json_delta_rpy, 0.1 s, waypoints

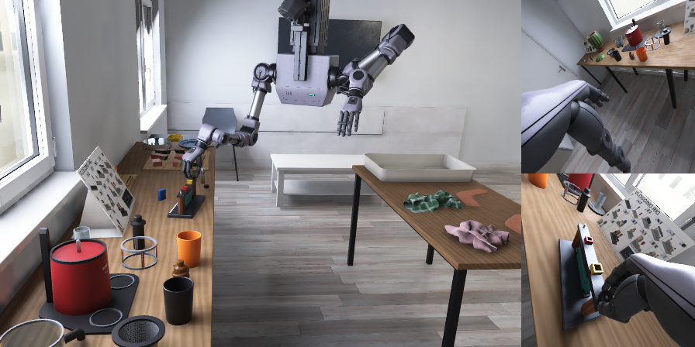R 553 -350 119, 0 1 -100, 92 -38 -1, 20, tips 15 30 124, 22 64 126, 5 65 126, -11 40 65, -27 38 58. L 517 347 406, 0 0 -100, -100 0 0, 96, tips 15 12 123, 26 -105 124, 5 -106 125, -16 -106 122, -40 -102 103. Base. Camera 2310 772 743, -88 -39 -28, -41 91 3

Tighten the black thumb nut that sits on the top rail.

{"right": {"position": {"x": 0.3, "y": -0.5, "z": -0.3}, "rotation": {"roll": -0.6, "pitch": -0.3, "yaw": -28.3}, "grip": 0.05, "thumb": {"thumb_x": 0.7, "thumb_y": 11.9, "thumb_z": -3.2}, "index": {"index_x": -0.6, "index_y": -6.7, "index_z": -1.8}, "middle": {"middle_x": 0.0, "middle_y": -8.2, "middle_z": -3.2}, "ring": {"ring_x": 0.0, "ring_y": 0.0, "ring_z": -4.1}, "little": {"little_x": 0.0, "little_y": 0.0, "little_z": -3.5}}, "left": {"position": {"x": 0.2, "y": -0.3, "z": -0.8}, "rotation": {"roll": -0.1, "pitch": 0.0, "yaw": 0.0}}, "base": {"forward": 0.1, "left": 0.1, "turn_left": 0.0}}
